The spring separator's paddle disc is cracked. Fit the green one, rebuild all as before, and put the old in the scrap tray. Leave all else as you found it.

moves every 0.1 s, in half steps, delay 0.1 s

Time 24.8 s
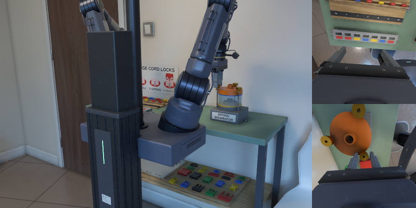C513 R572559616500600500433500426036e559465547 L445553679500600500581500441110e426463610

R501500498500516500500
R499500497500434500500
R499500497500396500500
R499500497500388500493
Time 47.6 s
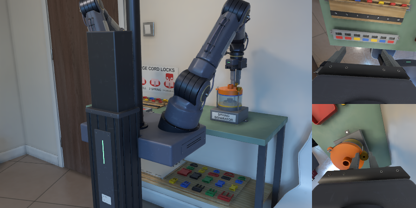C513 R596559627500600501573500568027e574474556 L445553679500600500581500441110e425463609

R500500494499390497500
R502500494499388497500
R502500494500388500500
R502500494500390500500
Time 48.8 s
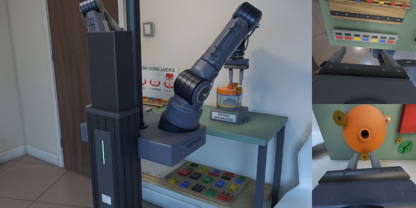C513 R597559627500600500414500551035e584480552 L445553679500600500581500441110e426463610

hold
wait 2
R499498497500546500500
R499498497500592500500
R498498499500608500500
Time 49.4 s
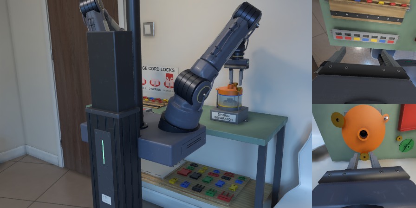C513 R597559627500600500422500563035e583480552 L445553679500600500581500441110e426463610

R498498499500610500500
R501498498500610500500
R501498498500610500500
R499498497500610500500
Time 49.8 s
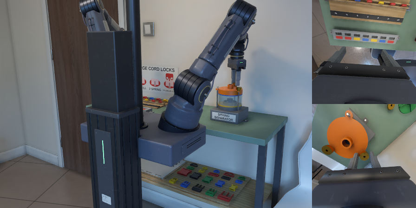C513 R596559627500600500494500600035e579477554 L445553679500600500581500441110e426463610

R499498497500608500500
R499500497500608500500
R499500497500608500500
R499500497500610500500
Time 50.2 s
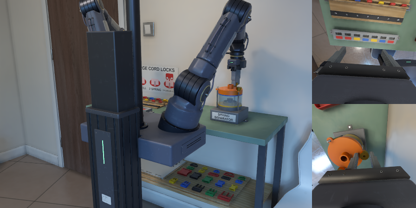C513 R596559627500600500570500572035e575475556 L445553679500600500581500441110e425463610

R501498498500612500500
R500498500500610500500
R498498499500612500500
R499500497500610500500
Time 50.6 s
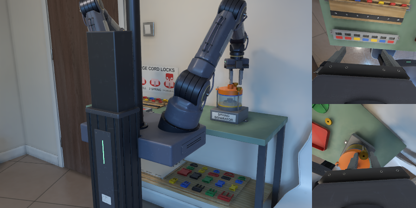C513 R597559627500600500600500496035e571473558 L445553679500600500581500441110e426463610

R499500497500610500500
R499498497500610500500
R501498498500610500500
R501498498502610501500
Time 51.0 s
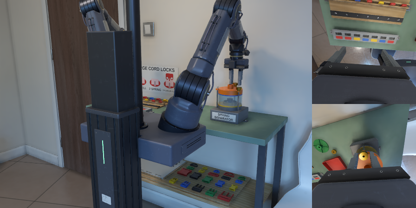C513 R596559627500600500564499423035e566471560 L445553679500600500581500441110e425463610

R499500497502610501500
R499498497500612500500
R501498498500612500500
R501500498500610500500
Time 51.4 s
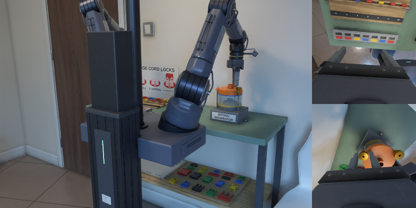C513 R596559627500600500485500401035e562470563 L445553679500600500581500441110e425463610

R499500497500612500487
R498498499500610500500e482498512
R499498497500594500500
R501500498500518500500
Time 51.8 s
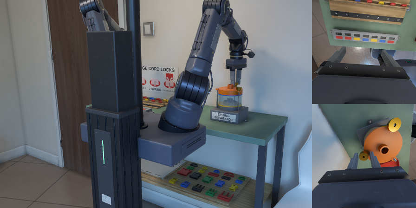C513 R596559627500600500417500444035e557470566 L445553679500600500581500441110e426463610

R499500497500436500500
R499500497500396500500
R499500497500388500493
R499500497500390500500
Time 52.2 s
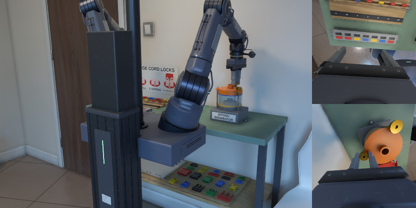C513 R597559627500600500434500425027e559470565 L445554679500600500581500441110e426463610

R497500497500392500500
R498500495500390500500
R498500495499390502500
R498500495499388502500
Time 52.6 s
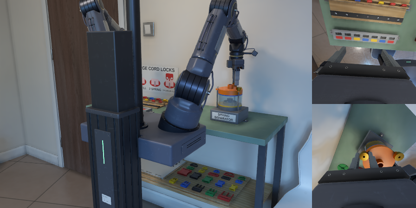C513 R597559627501600500511500401027e564471562 L445554679500600500581500441110e426463610

R498500495499388502500
R498500495500390500500
R498500495500388500500
R498500493497390501500
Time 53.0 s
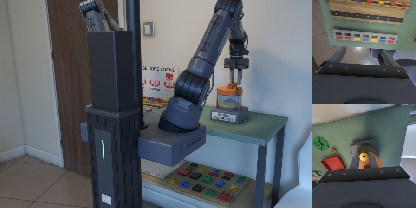C513 R597559627501600501582500443027e569472559 L445554679500600500581500441110e425463610

R498500493498392499500
R500500494498390499500
R500500494498390499500
R500500494498388499500
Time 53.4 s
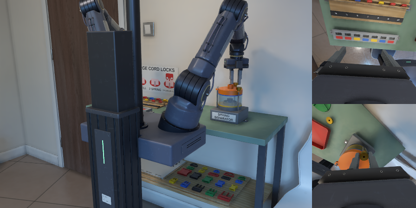C513 R596559627500600501598500521027e573473557 L445554679500600500581500441110e425463610

R500500494498392499504
R500500494498390499500
R500500494498390499500
R502500494500392500500
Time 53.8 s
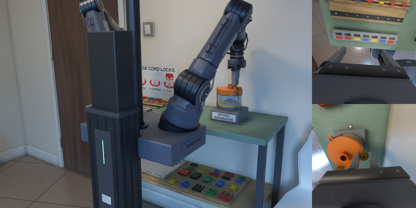C513 R596559627500600500548500588027e577476555 L445553679500600500581500441110e425463610

R502500494500390500500
R502500494498388499500
R501500496500392500500
R501500496500390500500
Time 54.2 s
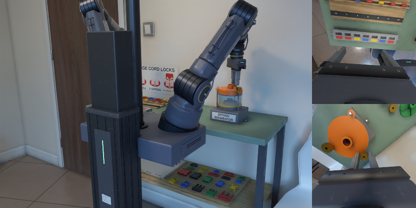C513 R596559627500600500467500594027e581478553 L445554679500600500581500441110e425463610

R501500496500398500510
R501500496500436500508
hold
hold
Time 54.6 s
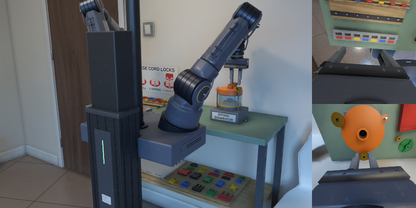C513 R596559627500600500415500552027e584480552 L445553679500600500581500441110e426463610

hold
hold
hold
hold
R499498497500546500500
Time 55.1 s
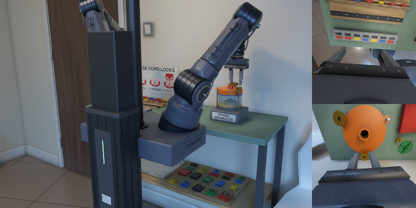C513 R597559627500600500414500551035e584480552 L445553679500600500581500441110e426463610

R499498497500592500500
R498498499501610498500
R498498499501610498500
R499498497500612500500
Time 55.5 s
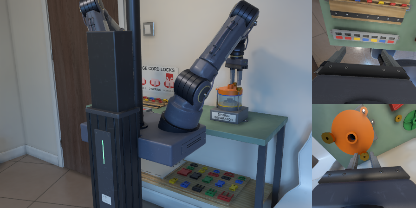C513 R596559627500600500463500593035e581478553 L445553679500600500581500441110e426463610

R501498498500612500500
R501498498500612500500
R499500497500608500500
R499500497500608500500
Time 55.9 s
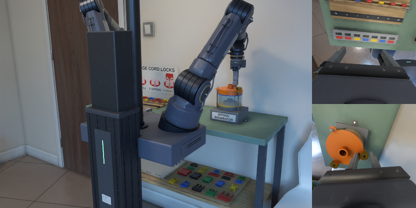C513 R596559627500600500545500589035e577476555 L445553679500600500581500441110e426463610

R499498497500608500500
R500498500500610500500
R500498500500608500500
R499500497500608500500
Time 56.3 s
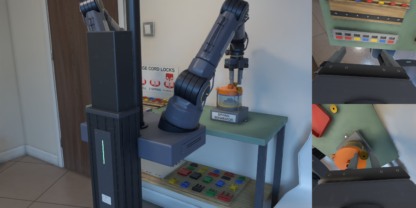C513 R596559627500600500596500526035e573474557 L445553679500600500581500441110e426463610

R499498497500610500500
R499498497500612500500
R501500498500612500500
R499500497500612500500
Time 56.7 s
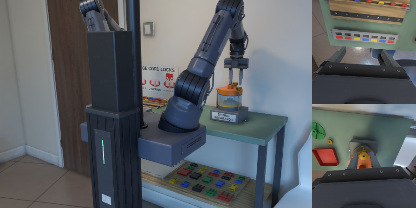C513 R596559627500600500584500446035e569472559 L445553679500600500581500441110e426463610

R499498497501608498500
R499498497501608498500
R499498497500610500500
R501500498500610500500
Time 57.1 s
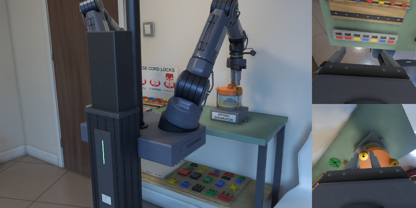C513 R596559627501600500517500401035e564471561 L445553679500600500581500441110e426463610

R501500498502612501500
R499498497502610501500
R499498497500610500487
R500500500500610500500
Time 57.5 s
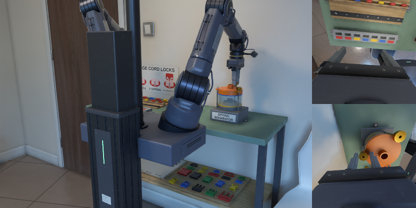C513 R596559627500600500438500422035e560470564 L445553679500600500581500441110e426463610

R500498500500594500500
R500498496500518500500
R500498496500434500500
R500498496500396500492
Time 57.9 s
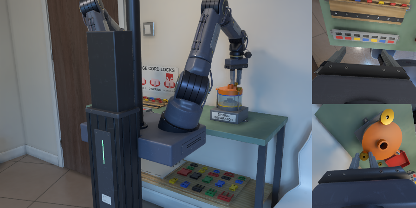C513 R597559627500600500415500448027e556470567 L445554679500600500581500441110e426463610

R500498496500390500500
R500498496500388500500
R500498496500386500500
R500498496500390500500
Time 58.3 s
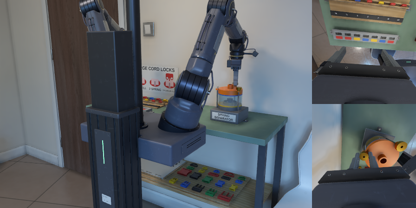C513 R597559627500600500480500402027e561470563 L445554679500600500581500441110e425463610

R500498496500388500500
R500498496500390500500
R500498496500390500500
R500498496500386500500
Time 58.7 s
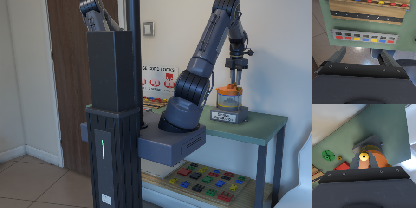C513 R597559627500600500567500426027e567472560 L445554679500600500581500441110e425463610

R500498496500386500500
R500498496500386500500
R500498494500388500500
R500498494500392500500
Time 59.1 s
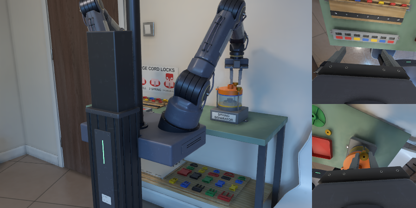C513 R596559627500600500600500491027e570473558 L445554679500600500581500441110e425463610

R500498494500390500500
R500498494500390500500
R500498494498390499500
R500498494499388497500
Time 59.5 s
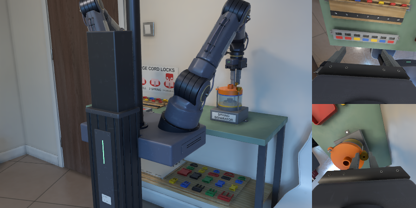C513 R596559627500600500574500567027e574474556 L445554679500600500581500441110e425463610

R500498494500388500500
R500498494500388500500
R500498494500388500500
R500498496500386500500
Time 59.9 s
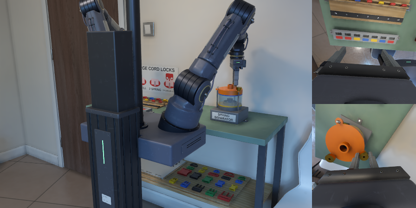C513 R596559627500600500500500600027e578476554 L445554679500600500581500441110e425463610

R501498496500386500500
R501498496500388500500
R501498496500396500510
R501498496500436500508
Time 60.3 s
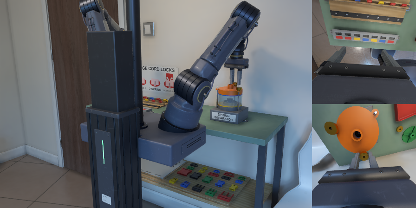C513 R596559627500600500425500566027e582479553 L445553679500600500581500441110e425463610

R500498496500478500500
hold
hold
hold
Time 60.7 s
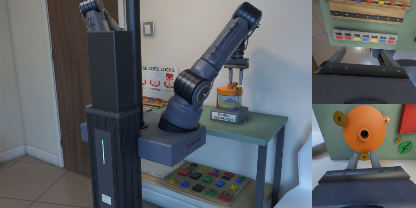C513 R596559627500600500414500551035e584480552 L445553679500600500581500441110e426463610

hold
hold
R501498498500546500500
R501498498500592500500
R498498499501610498500
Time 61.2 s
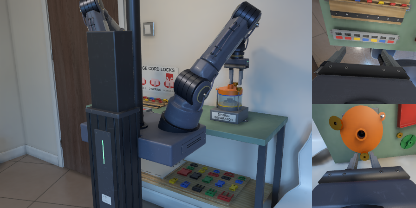C513 R597559627500600500436500577035e582479553 L445553679500600500581500441110e426463610

R498500499501610498500
R499500497500610500500
R499498497500612500500
R501498498500612500500
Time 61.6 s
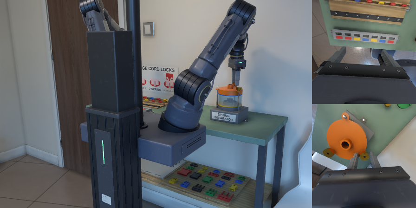C513 R596559627500600500505500600035e579477554 L445553679500600500581500441110e426463610

R501498498500610500500
R499498497500610500500
R498498499500610500500
R499500497500612500500
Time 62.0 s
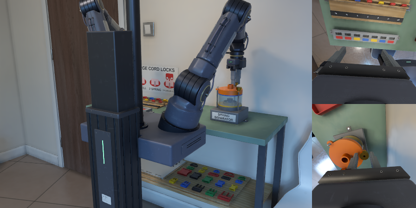C513 R596559627500600500584500555035e574474556 L445553679500600500581500441110e426463610

R501500498500610500500
R499498497500610500500
R499498497500610500500
R499498497500610500500
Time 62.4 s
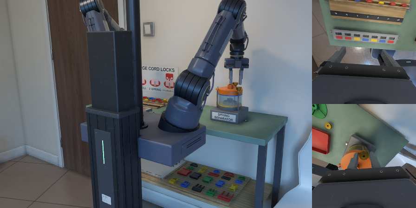C513 R596559627500600500599500485035e571473558 L445553679500600500581500441110e426463610

R500500500500608500500
R500500500500610500500
R499498497500612500500
R499498497501612498500
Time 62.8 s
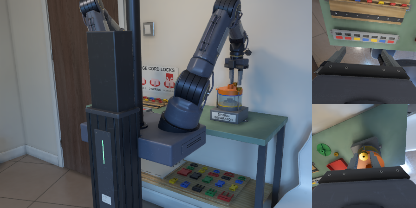C513 R596559627500600500546500411035e565471561 L445554679500600500581500441110e426463610

R499498497500610500500
R499498497500610500500
R501500498500610500487
R501500498500610500500
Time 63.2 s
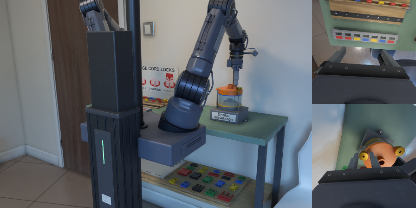C513 R596559627500600500475500403035e562470563 L445553679500600500581500441110e426463610

R501498498500594500500e486498508
R499498497501518498500
R499498497500434500500
R500498496500394500500
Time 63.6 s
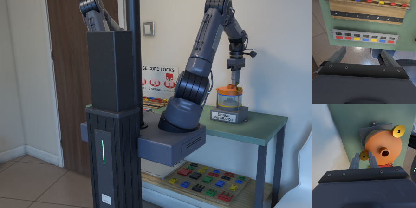C513 R597559627500600500443500418027e559470565 L445554679500600500581500441110e426463610

R500498496500390500490
R500498496500390500500
R500498496500388500500
R500498496500388500500
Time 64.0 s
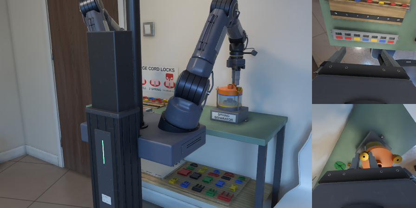C513 R597559627501600500521500402027e564471562 L445554679500600500581500441110e425463610

R500498496500386500500
R500498496500388500500
R500498496498390499500
R500498496498390499500
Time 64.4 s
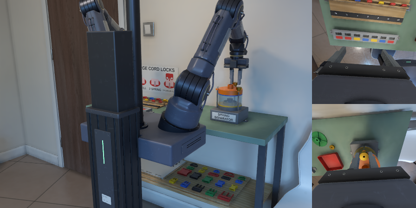C513 R596559627500600500587500452027e569472559 L445554679500600500581500441110e425463610

R500498496500390500500
R500498496498390499500
R500496494498390499500
R500496494500388500500
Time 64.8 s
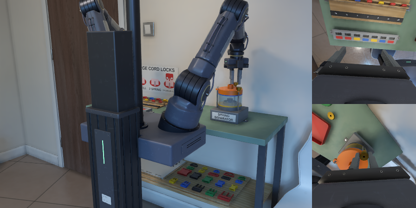C513 R596559627500600500595500532027e573474557 L445554679500600500581500441110e425463610

R500496494500388500500
R500496494500390500500
R500496496500390500500
R500496496500388500500
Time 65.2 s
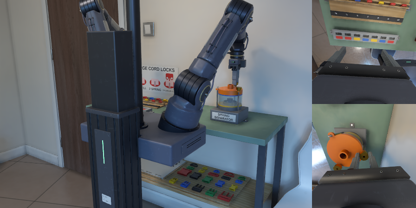C513 R596559627500600500540500592027e577475555 L445554679500600500581500441110e425463609

R500496496500388500500
R501496496500390500500
R501496496500390500500
R500498496501390498500
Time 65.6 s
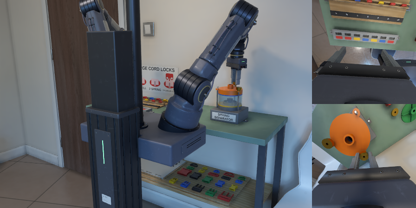C513 R596558627500600500449500586027e582478553 L445554679500600500581500441110e426463610

R500498496501396498500
R499498497500438500500
R499498497499478502500
hold
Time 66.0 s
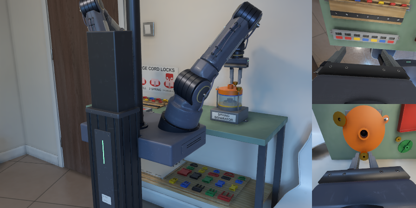C513 R596558627500600500414500551027e584480552 L445553679500600500581500441110e426463610

hold
R499480497500518500500
R499464497498540499500
R496466499501568498500
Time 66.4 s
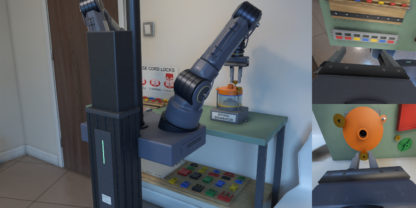C513 R596555627500600500419500559027e583479551 L445553679500600500581500441110e426463610

R491478501501592498500
R485486505500602500500
R481492505500602500500
R476496506500604500500
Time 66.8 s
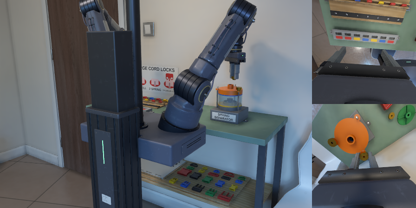C513 R594551628500600500475500597027e579476552 L445553679500600500581500441110e426463610

R474500507500606500500
R471506508500606500500
R468512511500606500500
R465516512500606500500
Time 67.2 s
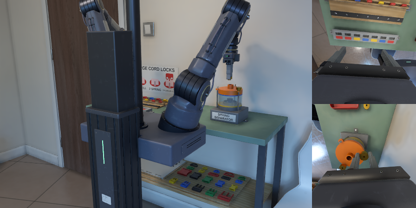C513 R588552630500600500552500585027e574474555 L445553679500600500581500441110e426463610

R464518510500606500500
R464522510502606501500
R463526511502606501500
R463528511500606500500
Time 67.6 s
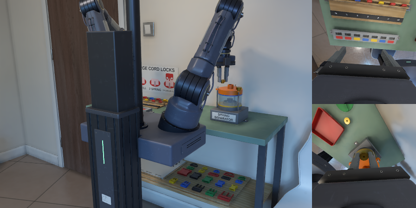C513 R580557633500600500597500522027e569472559 L445553679500600500581500441110e426463610

R463530511500608500500
R465534512500608500500
R469538509500606500500
R469540509500606500500
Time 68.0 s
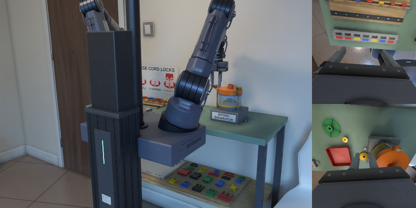C513 R573564636500600500583499445027e563471565 L445554679500600500581500441110e426463610

R471540508502606501500
R476542508502608501500
R478544507500608500500
R481546504500608500500
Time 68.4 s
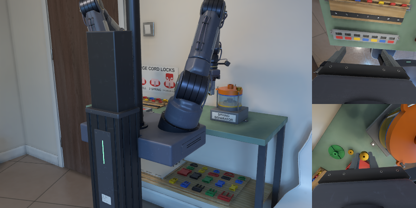C513 R567574638500600500517500401027e556472572 L445553679500600500581500441110e426463610

R486546503501600498500
R494550500500586500500
R498556499502566501500
R501560498502536501500
